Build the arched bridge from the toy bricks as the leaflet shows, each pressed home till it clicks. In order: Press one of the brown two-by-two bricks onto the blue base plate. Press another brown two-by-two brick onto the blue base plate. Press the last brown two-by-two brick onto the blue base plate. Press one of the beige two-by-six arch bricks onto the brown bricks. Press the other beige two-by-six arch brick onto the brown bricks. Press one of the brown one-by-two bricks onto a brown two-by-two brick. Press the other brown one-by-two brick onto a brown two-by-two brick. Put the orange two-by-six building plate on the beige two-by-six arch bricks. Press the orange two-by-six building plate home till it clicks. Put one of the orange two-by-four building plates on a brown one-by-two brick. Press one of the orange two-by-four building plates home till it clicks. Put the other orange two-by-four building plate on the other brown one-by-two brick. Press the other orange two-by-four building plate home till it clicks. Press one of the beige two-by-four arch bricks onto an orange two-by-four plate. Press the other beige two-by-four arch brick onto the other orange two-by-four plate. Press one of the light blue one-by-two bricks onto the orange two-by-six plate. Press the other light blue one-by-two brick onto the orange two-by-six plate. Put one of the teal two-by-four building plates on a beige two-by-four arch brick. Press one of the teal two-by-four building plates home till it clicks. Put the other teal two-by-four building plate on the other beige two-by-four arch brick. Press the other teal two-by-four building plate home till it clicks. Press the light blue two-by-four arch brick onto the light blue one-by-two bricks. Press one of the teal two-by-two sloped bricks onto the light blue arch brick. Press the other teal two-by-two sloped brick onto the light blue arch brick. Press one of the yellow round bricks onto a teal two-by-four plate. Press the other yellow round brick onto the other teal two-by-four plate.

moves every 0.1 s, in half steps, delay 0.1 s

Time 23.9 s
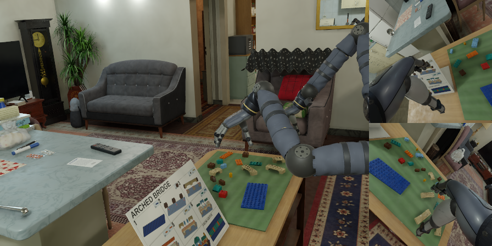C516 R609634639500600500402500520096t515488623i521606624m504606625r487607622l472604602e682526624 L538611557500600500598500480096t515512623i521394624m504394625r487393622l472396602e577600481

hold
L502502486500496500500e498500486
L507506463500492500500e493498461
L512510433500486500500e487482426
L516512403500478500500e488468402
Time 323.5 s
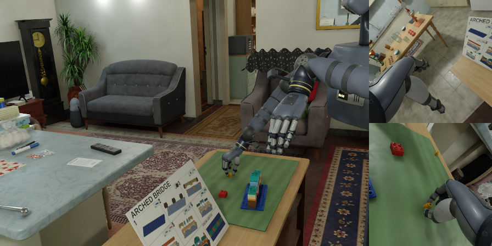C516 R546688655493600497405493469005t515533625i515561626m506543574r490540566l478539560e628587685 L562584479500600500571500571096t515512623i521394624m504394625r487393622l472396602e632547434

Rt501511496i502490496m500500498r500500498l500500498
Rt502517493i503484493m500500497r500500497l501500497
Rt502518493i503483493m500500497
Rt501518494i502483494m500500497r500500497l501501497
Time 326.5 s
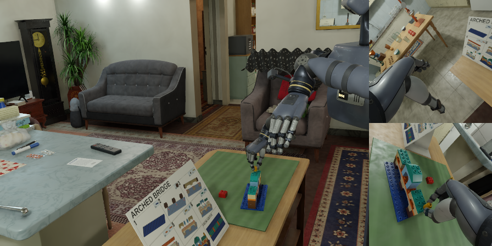C516 R571669627493600496412492454003t515534624i516559625m506545562r490542556l478542551e656586683 L562584479500600500571500571096t515512623i521394624m504394625r487393622l472396602e632547434

hold
hold
hold
R502508502t501509497i501491497
R504504502t499500500i500499500
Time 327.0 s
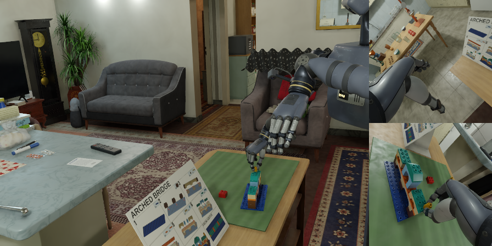C516 R571670627492600496412491454003t515534624i516559625m506545562r490542556l478542551e656586683 L562584479500600500571500571096t515512623i521394624m504394625r487393622l472396602e632547434

Rt500499500i500501500
Rt500497500i500503500
R502502500t500497500i499503500
R502496500t500492500i499508500m500500502r500499502l500499501
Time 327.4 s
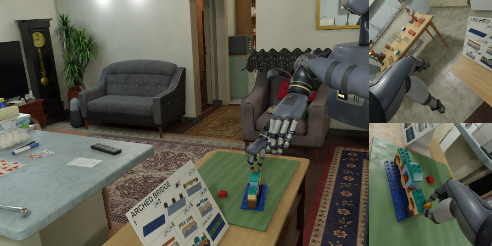C516 R571670627493600496412492454007t515532624i516562625m506545562r490542556l478542551e656586683 L562584479500600500570500571096t515512623i521394624m504394625r487393622l472396602e632547434

R502480500t500490500i499510500m500499507r500497503l501498505
R500468500i500508500m500499505r500499506l500499503
R484466500500504500500m500499507r500499504l501499506
R460472499500510500500m500500505r500499503l500499504
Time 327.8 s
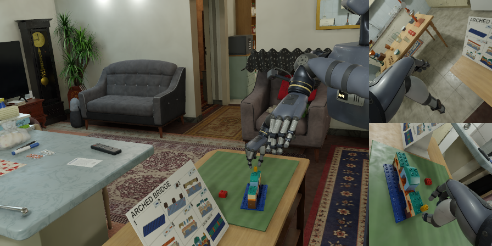C516 R571665627493600496412492454021t515522624i515572626m506544568r490540561l478541555e656584684 L562584479500600500570500571096t515512623i521394624m504394625r487393622l472396602e632547434

R430482496500516500500m500500505r500500502
R406494495500520500500r500500502
R390504495500524500500m500500502r500500502l501500501
R382510494500526500500r500500502
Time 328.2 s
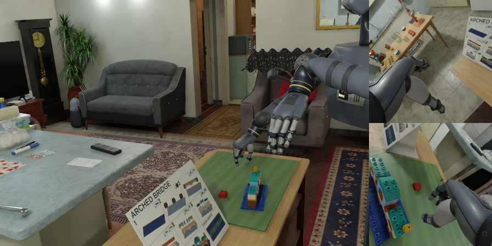C516 R553662626493600497406492466022t515521624i515572626m506543573r490540564l478539558e647591683 L562584479500600500571500571096t515512623i521394624m504394625r487393622l472396602e632547434

R380516494500526500500
R380522494500526500500r500501501l500500501
R382528494500526500500r500501501
R380532492500526502500
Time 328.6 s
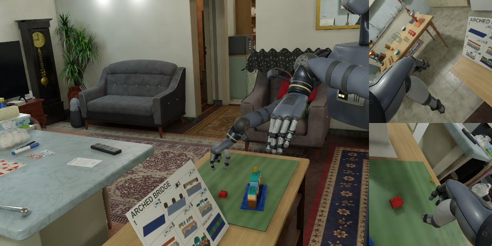C516 R526666625493600498401493485022t515521624i515572626m507543574r490540565l479539559e628606673 L562584479500600500571500571096t515512623i521394624m504394625r487393622l472396602e632547434

R380536492500528502500
R382538492502528502500
R388538491502524502500
R400536492500522502500
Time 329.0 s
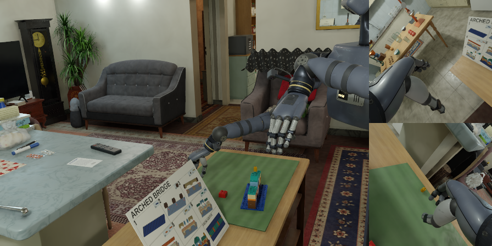C516 R499674623493600500400493506022t515521624i515572626m507543574r490540566l479539560e608617654 L562584479500600500570500571096t515512623i521394624m504394625r487393622l472396602e632547434

R420532492500518502500
R440530493502514500500
R464526496502510500500
R484520498
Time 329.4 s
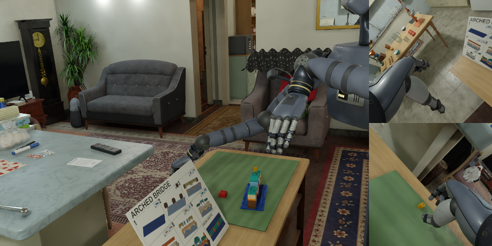C516 R481680622494600501402494519022t515521624i515572626m507543574r490540566l479539560e590616636 L562584479500600500570500571096t515512623i521394624m504394625r487393622l472396602e632547434

R498512500500502502500
hold
hold
hold
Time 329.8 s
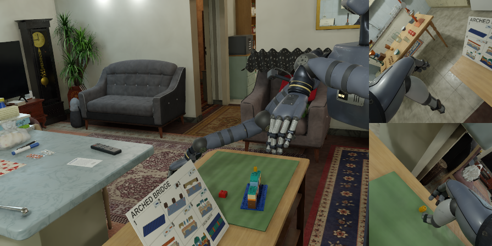C516 R480682622493600501402493520022t515521624i515572626m507543574r490540566l479539560e587615632 L562584479500600500571500571096t515512623i521394624m504394625r487393622l472396602e632547434

hold
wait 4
R506508503t500505500i500494500
R506518503
R506524501i500494500
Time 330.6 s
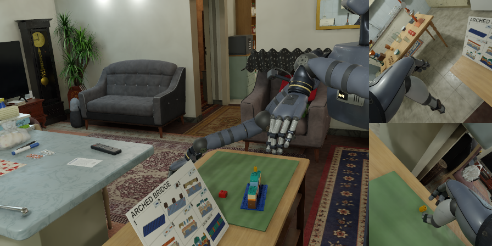C516 R480683622493600501402493520021t515522624i515571626m507543574r490540566l479539560e587615632 L562584479500600500571500571096t515512623i521394624m504394625r487393622l472396602e632547434

R506524501t500504500i500494500
R506518501t500504500i500494500
R506510501t500504500i500494500
Rt500504500i501494500
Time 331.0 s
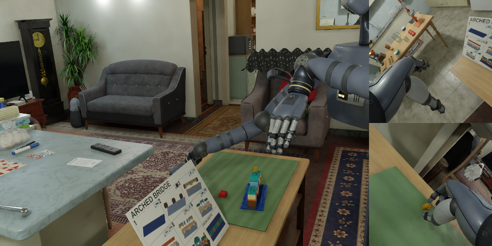C516 R480688622493600501402493520011t515528624i515563626m507543574r490540566l479539560e585615629 L562584479500600500571500571096t515512623i521394624m504394625r487393622l472396602e632547434

Rt500504500i501494500
Rt500504500i501493500
Rt500503499i500495498
Rt501510497i502488495m500500498r500500498l500500498
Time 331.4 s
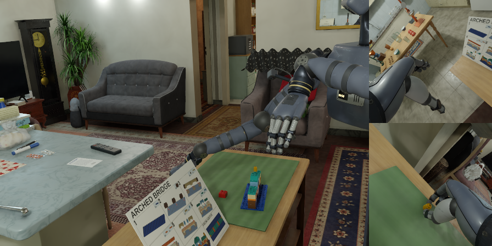C516 R480689622493600501402493520005t515531625i516558627m507543574r490540566l479539560e585615629 L562584479500600500571500571096t515512623i521394624m504394625r487393622l472396602e632547434

Rt502517494i503483492m500500497r500500497
Rt502519494i503483493m500500497l501500497
Rt502520493i503483493m500500497r500500497
Rt502519494m500500497r500500497l501501498
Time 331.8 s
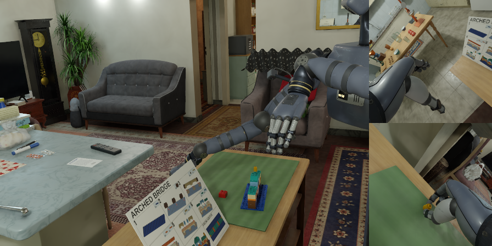C516 R480689622493600501402493520004t515531624i516556625m507544571r490540563l479539557e585615629 L562584479500600500571500571096t515512623i521394624m504394625r487393622l472396602e632547434

Rm500500497l500500498
R508496499m500500497r500500497l500500498
R523486491500496500500
R541474479500490500500m500500497r500501497l500501498
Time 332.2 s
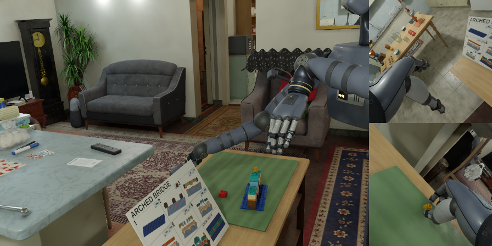C516 R480688622493600501402493520004t515531624i516556625m507544568r490540560l479540555e585615629 L562584479500600500571500571096t515512623i521394624m504394625r487393622l472396602e632547434

R565466465500484500500
R586462454500480498500m500500497l500501498
R601460444498476498500r499501498l500501498
R608460440498474498500e551508542
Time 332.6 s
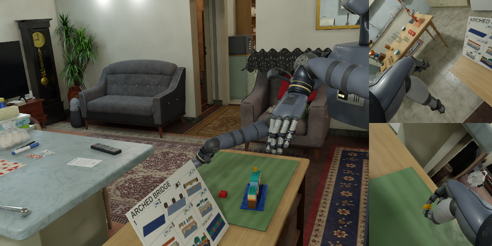C516 R495680613493600501400493507004t515532624i516556625m507544565r491541558l478541553e598620638 L562584479500600500571500571096t515512623i521394624m504394625r487393622l472396602e632547434

R610464439498472496500m500501498r499501499
R610466439498472496500
R610468439498472496500
R610472437500474496500
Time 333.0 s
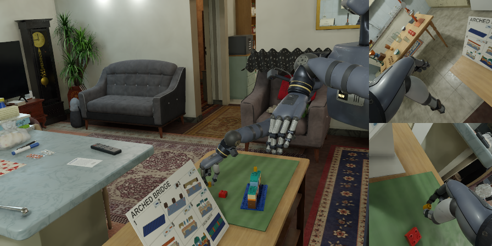C516 R518672599495600499401495486004t515532624i516556625m507545562r490542556l478542551e613622650 L562584479500600500571500571096t515512623i521394624m504394625r487393622l472396602e632547434

R610478437500474496500
R610484439498472496500
R603490444500474496500
R595494447500476498500
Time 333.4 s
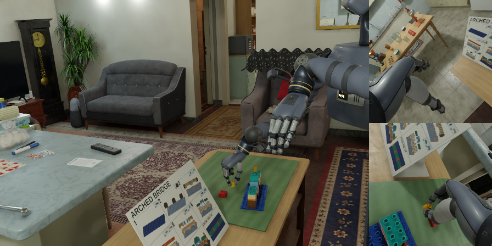C516 R542667586497600498406497467004t515532624i516556625m507545562r490542556l478542551e623621655 L562584479500600500571500571096t515512623i521394624m504394625r487393622l472396602e632547434

R578500455500480498500
R560506467500486498500
R541508479498490498500
R524508489
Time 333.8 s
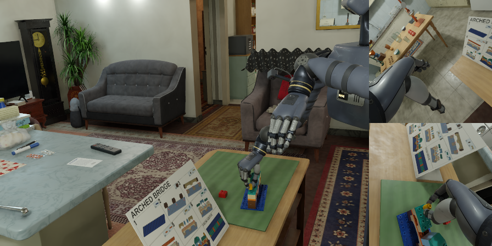C516 R557667577499600499411498455004t515532624i516556625m507545562r490542556l478542551e630622655 L562584479500600500571500571096t515512623i521394624m504394625r487393622l472396602e632547434

R511504495500498500500
R506504499500498500500
hold
hold
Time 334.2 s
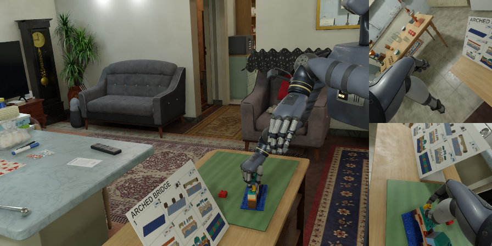C516 R559667576499600498412498453004t515532624i516556625m507545562r490542556l478542551e631622655 L562584479500600500571500571096t515512623i521394624m504394625r487393622l472396602e632547434

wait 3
R504502502
hold
R502502502
Rt503519493r500501499
hold
hold
R502504502
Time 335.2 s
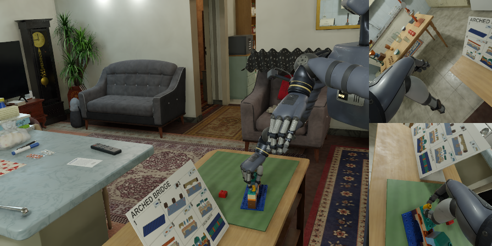C516 R559667576499600498412498453004t515532624i516556625m507545562r490543556l478542551e631622655 L562584479500600500571500571096t515512623i521394624m504394625r487393622l472396602e632547434

R502506502
R502508502
R502510500
R504510500
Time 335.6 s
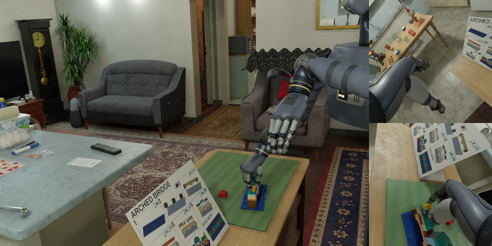C516 R559668576499600498412498453004t515532624i516556625m507545562r490543556l478542551e631622655 L562584479500600500571500571096t515512623i521394624m504394625r487393622l472396602e632547434

R504512500
R504516502
R504518502
hold
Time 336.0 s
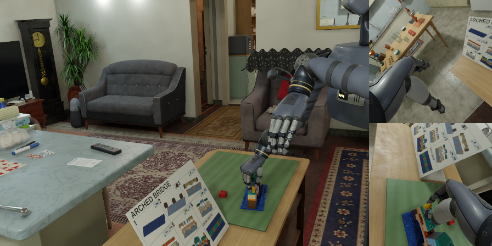C516 R559669576498600498412498453004t515532623i516557625m507545562r490543556l478542551e631622655 L562584479500600500571500571096t515512623i521394624m504394625r487393622l472396602e632547434

hold
R504510502t502514496i502487495
R504504502t501505499i501495499
R504504502500500500500t500499500i500501500
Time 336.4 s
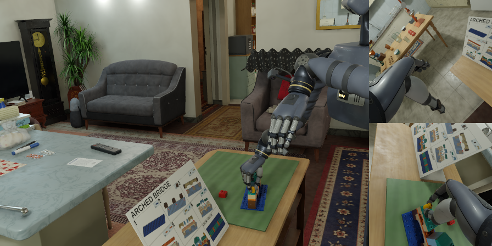C516 R559669576498600498412498453004t515532623i516557625m507545562r490543556l478542551e631622655 L562584479500600500571500571096t515512623i521394624m504394625r487393622l472396602e632547434

Rt500498500i500502500
R504500502t500497500i499503500
R502496500t500496500i499504500
Rt500496500i499506499m500499505r500499504l500499502
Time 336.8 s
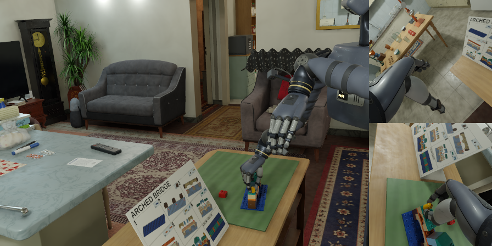C516 R559669576499600498412498453008t514530624i516560626m507545562r490543556l478542551e631622655 L562584479500600500571500571096t515512623i521394624m504394625r487393622l472396602e632547434

Rt501499501m500499504r500499503l501498505
Ri500503500m500499507r500498507l500499504
Rr500499504
Rl501499503
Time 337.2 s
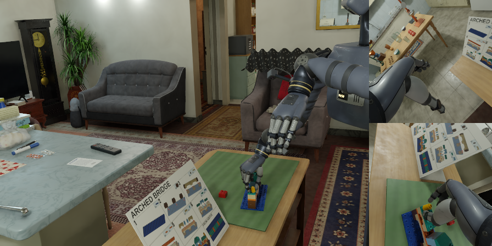C516 R559669576499600498412498453013t515527624i515565625m507544567r490541560l478540555e631622655 L562584479500600500570500571096t515512623i521394624m504394625r487393622l472396602e632547434

Rm499500502r500500502
Rt500505500i500496500m499500504r500500504l501499503
Rt500506500i500495500l500500502
Ri500494500r500500502
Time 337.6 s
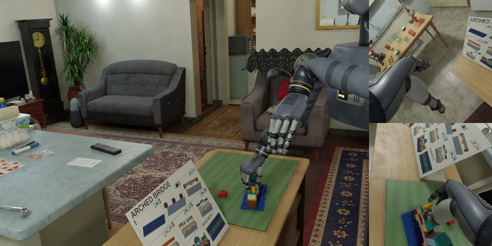C516 R558669576499600498412498453011t515528625i515565626m506543571r490540564l479539558e631622655 L562584479500600500571500571096t515512623i521394624m504394625r487393622l472396602e632547434

Rt499500500i501494500
Rt500501499i500498499
Rt501509497i501493497m500500499r500500499l500500499
Rt502517495i502488495m500500497r500500497l501500497
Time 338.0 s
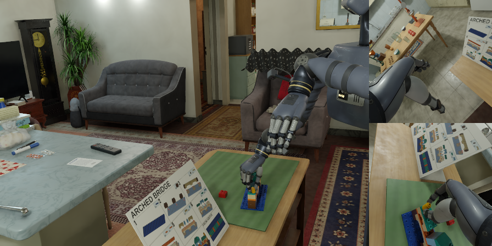C516 R559669576499600498412498453006t515531625i516560626m506543574r490540566l478539559e631622655 L562584479500600500571500571096t515512623i521394624m504394625r487393622l472396602e632547434

Rt502521493i503484494
Rm500500497r500500497
Rm500500497r500500497l501501498
Rt502518494i502484494m500500497l501501498
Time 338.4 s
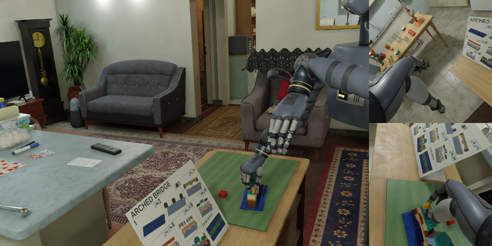C516 R559669576499600498412498453002t515534624i516559625m506544571r490540563l479539557e631622655 L562584479500600500571500571096t515512623i521394624m504394625r487393622l472396602e632547434

Rm500500497r500500497l500500498
Rm500500497l500500498
Rm500500497r500501497l500500498
hold
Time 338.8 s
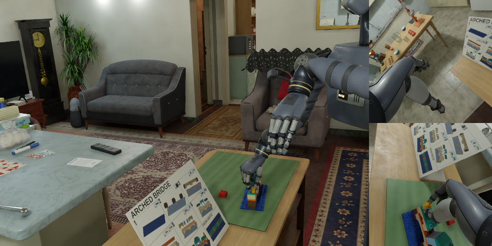C516 R559669576499600498412498453003t515534624i516559625m506544567r490540560l479540554e631622655 L562584479500600500571500571096t515512623i521394624m504394625r487393622l472396602e632547434

R502500502m500500497r500501498l500501498
hold
R502500502m500501498r500501498
R502502502
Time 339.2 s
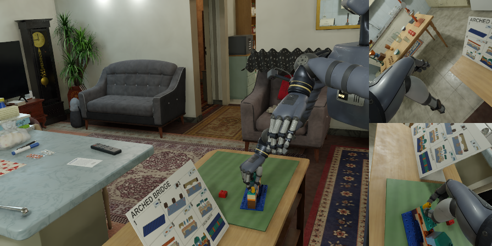C516 R558668576499600498412498453003t515534624i516559625m506544564r490541557l478541552e631622655 L562584479500600500571500571096t515512623i521394624m504394625r487393622l472396602e632547434

hold
R502506502
R502510502
R504516500
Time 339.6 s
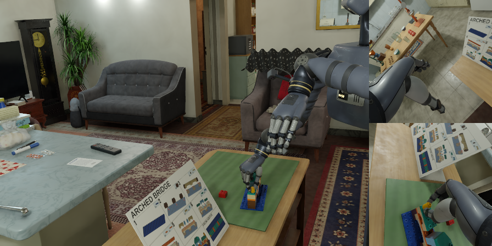C516 R558669576498600498412498453003t515534624i516559625m506545563r490542556l478541551e631622655 L562584479500600500571500571096t515512623i521394624m504394625r487393622l472396602e632547434

R504520500
R502516502
R502516502
hold
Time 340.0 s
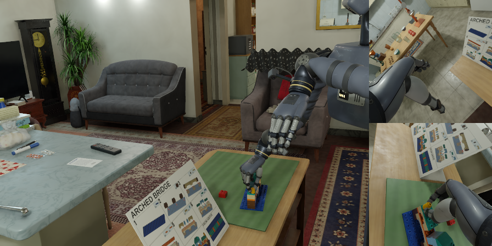C516 R558670576498600498412497453003t515534624i516559625m506545563r490542556l478541551e631622655 L562584479500600500571500571096t515512623i521394624m504394625r487393622l472396602e632547434

hold
R502510502t502509497i501492497
R504504502t500501500i500499500
R504502502t500498500i500501500
Rt500497500i500503500
R504502500t500497500i500504500
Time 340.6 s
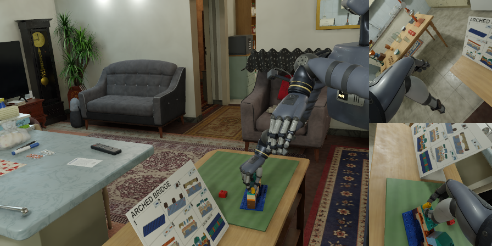C516 R558670576499600498412498453005t515532624i516560625m506545563r490542556l478541551e631622655 L562584479500600500571500571096t515512623i521394624m504394625r487393622l472396602e632547434

R504500500t500495500i499506500m500500502r500499502l500499502e477502491
R504498500497500506500m500500504r500497503
R504498500497500512500m500499504r500499506l500499505
Rm500499507
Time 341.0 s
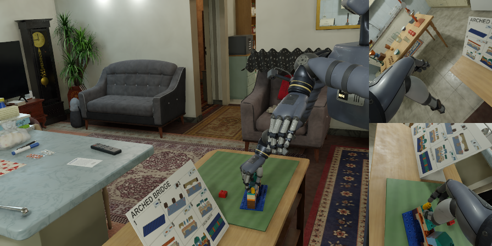C516 R558669576497600497412496453013t515528624i515566625m506545565r490541558l478540553e631621656 L562584479500600500570500571096t515512623i521394624m504394625r487393622l472396602e632547434

Rm500500505r500499503
Rm500501504r500500502l500500502
Rm500500502r500500502
Rm500500502r500500502l501500502
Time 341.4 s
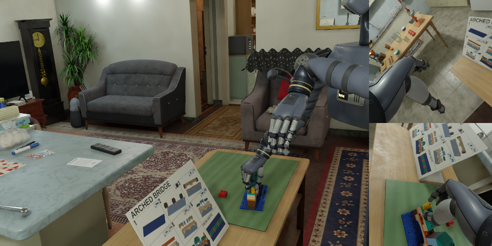C516 R559669576494600497412493453014t515527624i515567625m506544571r490540563l478539557e633622656 L562584479500600500571500571096t515512623i521394624m504394625r487393622l472396602e632547434

Rm500500502r500500502
Rt500504500i500497500m500500502r500500502l501500502
Rt500505500i500496500
hold
Rt500504500i500496500
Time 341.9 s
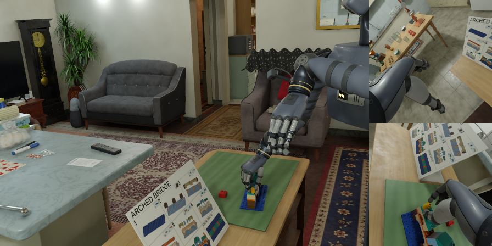C516 R559669576494600497412493453009t515530624i515564625m507544574r490540566l479539560e633622656 L562584479500600500571500571096t515512623i521394624m504394625r487393622l472396602e632547434

Rt500504500i500496500
Rt500504500i500496500
Rt500499500i500496500
Rt500503499
Rt501511497i501491497m500500498r500501498l500500498
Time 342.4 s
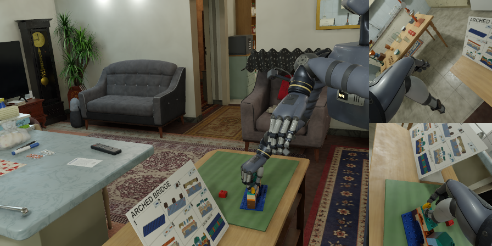C516 R559669576494600497412493453005t515532625i515560626m506544574r490540566l479539560e633622656 L562584479500600500571500571096t515512623i521394624m504394625r487393622l472396602e632547434

Rt502518494i503485494m500500497r500500497
R504502502t502519493i503483493m500500497l500500497
Rt502520493m500500497r500500497
Rt502519494m500500497r500500497l501500498
Rm500500497l501501498
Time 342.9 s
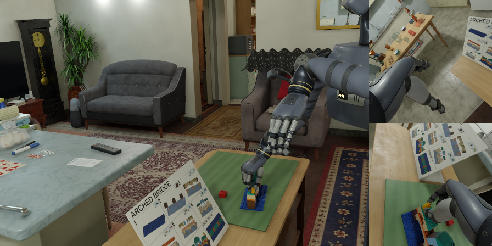C516 R559669576494600497412493453002t515534624i516559625m507544571r491540563l479539557e633621656 L562584479500600500571500571096t515512623i521394624m504394625r487393622l472396602e632547434

Rm500500497r499500497l501501498
R504502500500500502500
R506502503495500509500m500500497r500500497l500500498
R508502503492500517500
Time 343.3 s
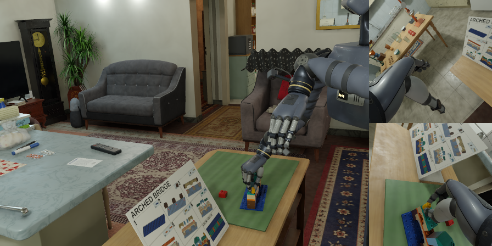C516 R559669576493600497412492453002t515534624i516559625m507544567r490540560l479540554e634621656 L562584479500600500571500571096t515512623i521394624m504394625r487393622l472396602e632547434

R508504503m500500497r500501498l500500498
R504506502
R502510502500500502500
R502512502i503482493m500501499r500501499l500501499
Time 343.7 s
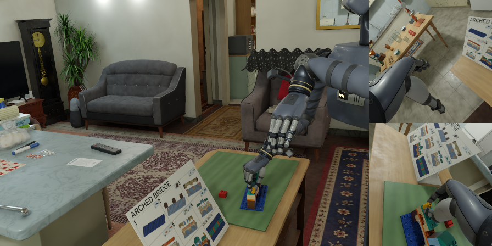C516 R559669576486599493413484454002t515535624i516559625m507544564r490541557l479540552e639621657 L562584479500600500571500571096t515512623i521394624m504394625r487393622l472396602e632547434

R502514502
hold
Rr499501499
hold
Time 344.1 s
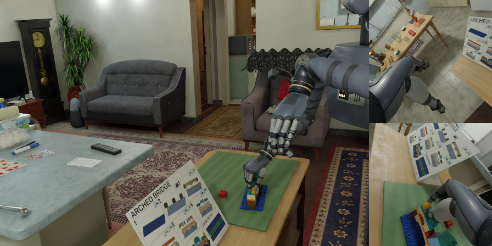C516 R559669576485599493413483454002t514535624i516559625m507545563r490542556l478541551e639621657 L562584479500600500571500571096t515512623i521394624m504394625r487393622l472396602e632547434

R502512502
R502508502
R502504502
R502500502
R502498502
R502494502
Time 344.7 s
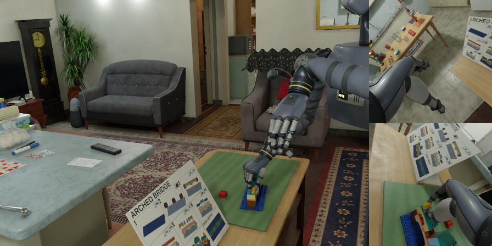C516 R559669576485599493413484454003t515535624i516559625m507545563r490542556l478541551e639621657 L562584479500600500571500571096t515512623i521394624m504394625r487393622l472396602e632547434

R502492500
hold
hold
hold
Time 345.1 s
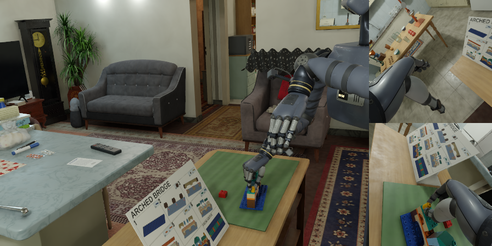C516 R559668576485599493413484454003t515534624i516559625m507545563r490542556l478541551e639621657 L562584479500600500571500571096t515512623i521394624m504394625r487393622l472396602e632547434

hold
hold
R504500500
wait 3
R504506500
R504510500
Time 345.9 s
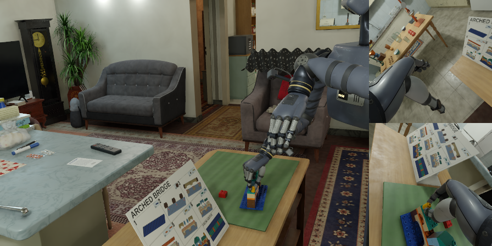C516 R559668576485599493413483454003t515535624i516559625m507545563r490542556l478541551e639621657 L562584479500600500571500571096t515512623i521394624m504394625r487393622l472396602e632547434

R502512502
R502512502
R503512504494500501500
R503514506490500503500
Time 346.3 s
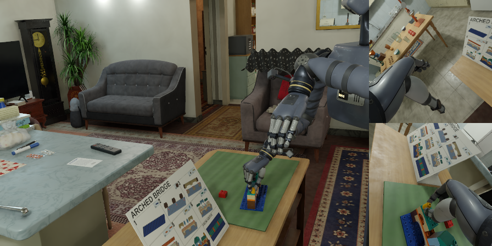C516 R559669576485599492413483454003t515535624i516559625m507545563r490542556l478541551e639621656 L562584479500600500571500571096t515512623i521394624m504394625r487393622l472396602e632547434

R503516504t504518493i503483493r500501500
R502518504
hold
hold
